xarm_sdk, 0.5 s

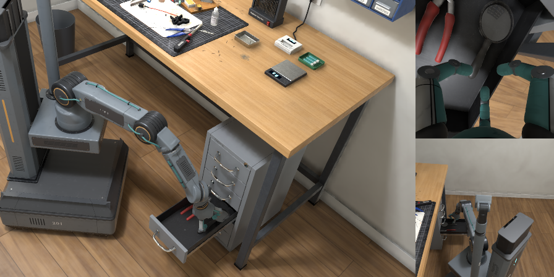R 677 -281 301, 29 14 -95, 69 -72 10, 46, tips 0 -31 132, 27 15 133, -27 16 133. Camera 480 -1410 1912, 8 71 -70, 99 2 13
arm.set_servo_cartesian([676.6, -281.1, 301.4, 173.8, -17.9, 45.7])
arm.set_gripper_position(274)
arm.move_thumb(0.0, -30.6, 132.5)
arm.move_index(26.7, 15.4, 132.9)
arm.move_middle(-26.9, 15.8, 132.7)

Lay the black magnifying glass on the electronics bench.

arm.set_servo_cartesian([689.6, -268.4, 244.4, 173.6, -18.2, 46.2])
arm.set_gripper_position(278)
arm.move_thumb(0.0, -30.6, 132.4)
arm.move_index(27.2, 16.0, 132.8)
arm.move_middle(-27.0, 15.9, 132.7)
